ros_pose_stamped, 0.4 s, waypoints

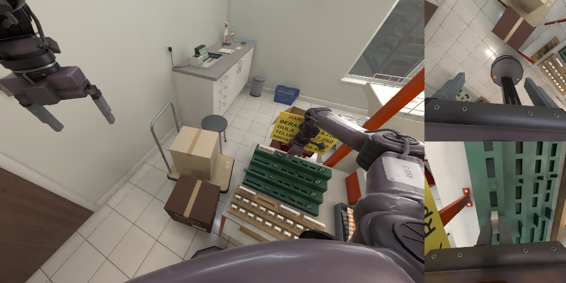R 486 -558 177, 0 0 -100, -76 65 0, 11. L 474 227 596, 0 0 -100, 0 -100 0, 110. Base. Head -14 48. Camera 132 -20 827, 65 -16 -74, -24 -97 0
right_pose: {position: {x: 0.4860, y: -0.5581, z: 0.1765}, orientation: {x: -0.417, y: 0.909, z: 0.000, w: 0.001}}
right_gripper: {position: 0.0108}
left_pose: {position: {x: 0.4744, y: 0.2271, z: 0.5961}, orientation: {x: -1.000, y: 0.000, z: 0.001, w: 0.000}}
left_gripper: {position: 0.1100}
base: {forward: 0.0000, left: 0.0000, turn_left: 0.000}
head: {pan: -0.239, tilt: 0.836}

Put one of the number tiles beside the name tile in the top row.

right_pose: {position: {x: 0.4861, y: -0.5581, z: 0.1752}, orientation: {x: -0.416, y: 0.909, z: 0.001, w: 0.002}}
right_gripper: {position: 0.0258}
left_pose: {position: {x: 0.4743, y: 0.2275, z: 0.5955}, orientation: {x: -1.000, y: -0.001, z: 0.001, w: 0.000}}
base: {forward: -0.0001, left: 0.0000, turn_left: 0.000}
head: {pan: -0.229, tilt: 0.829}
